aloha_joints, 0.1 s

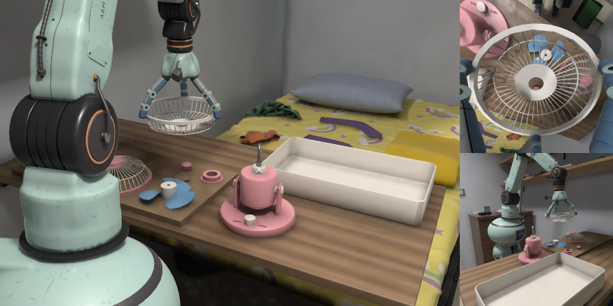R joints 12 16 108 3 48 -80, 438 -90 237, 1 1 -100, 41 91 2, 142, tips 0 -101 134, 87 49 135, -86 49 135. Torso joints 291. Base. Camera -675 -297 628, 91 7 -41, 8 -100 0
[0.210, 0.281, 1.893, 0.055, 0.842, -1.389, 1.00, 0.000, -0.101, 0.134, 0.087, 0.049, 0.135, -0.086, 0.049, 0.135, 0.291, 0.000, 0.000, 0.000]

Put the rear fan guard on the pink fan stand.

[0.320, 0.249, 1.912, 0.062, 0.863, -1.562, 1.00, 0.000, -0.091, 0.139, 0.069, 0.040, 0.145, -0.069, 0.042, 0.144, 0.291, 0.000, 0.000, 0.000]
